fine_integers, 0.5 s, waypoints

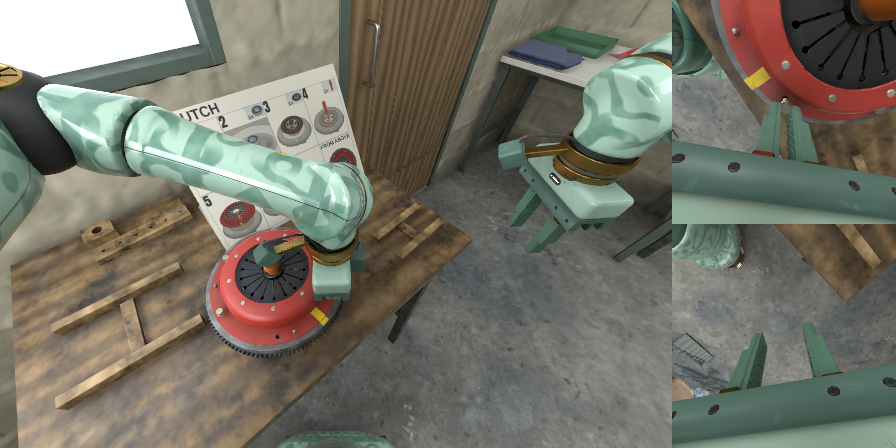R 407 -289 195, 0 -1 -100, 100 8 0, 40. L 363 6 101, 0 0 -100, 100 1 0, 9. Base. Head 0 50. Camera 157 0 514, 64 0 -77, 0 -100 0
40746,-28863,19501,21310,23017,-70,3974,36312,581,10058,-22043,-22365,24,880,0,0,0,-7,8732

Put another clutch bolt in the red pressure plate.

40741,-28851,19509,21308,23017,-68,3974,36242,514,8752,-22038,-22363,28,0,-3,2,-3,-14,8733
